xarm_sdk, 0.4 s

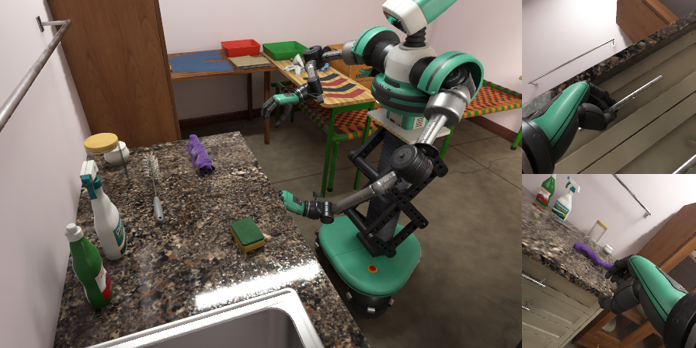R 510 -148 237, 53 1 -85, 85 2 53, 39, tips 15 20 124, 21 74 125, 4 74 125, -12 75 122, -28 77 109. L 628 109 32, 82 -36 -45, -41 19 -89, 0, tips 18 -42 123, 27 -51 124, 4 -44 121, -12 -49 122, -22 -51 109. Base. Camera 941 994 826, -26 -78 -57, -95 32 -1
right.set_servo_cartesian([510.1, -148.0, 237.0, 148.2, 0.1, 91.3])
right.set_gripper_position(347)
right.move_thumb(14.7, 19.7, 124.0)
right.move_index(21.3, 73.8, 125.1)
right.move_middle(4.1, 73.9, 125.1)
right.move_ring(-12.4, 75.1, 121.8)
right.move_little(-27.7, 76.7, 109.0)
left.set_servo_cartesian([627.6, 108.7, 32.1, -116.8, 0.5, -114.0])
left.set_gripper_position(0)
left.move_thumb(17.9, -42.5, 123.1)
left.move_index(26.6, -50.6, 123.6)
left.move_middle(4.1, -44.4, 120.5)
left.move_ring(-12.5, -49.1, 121.6)
left.move_little(-22.4, -51.5, 109.0)
base.move(0.0, 0.0, 0.0)

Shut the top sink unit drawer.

right.set_servo_cartesian([508.0, -148.3, 238.3, 148.0, 0.1, 91.3])
right.set_gripper_position(350)
right.move_thumb(14.6, 19.4, 124.1)
right.move_index(21.3, 73.9, 125.0)
right.move_middle(4.1, 74.1, 125.1)
right.move_ring(-12.5, 75.0, 121.7)
right.move_little(-27.7, 76.6, 109.0)
left.set_servo_cartesian([622.6, 106.4, 33.3, -117.1, 0.4, -114.5])
left.move_thumb(17.3, -39.8, 122.7)
left.move_index(26.4, -53.6, 123.2)
left.move_middle(4.1, -47.4, 120.4)
left.move_ring(-12.5, -52.1, 121.7)
left.move_little(-22.2, -53.6, 109.0)
base.move(0.1, -0.1, 0.0)
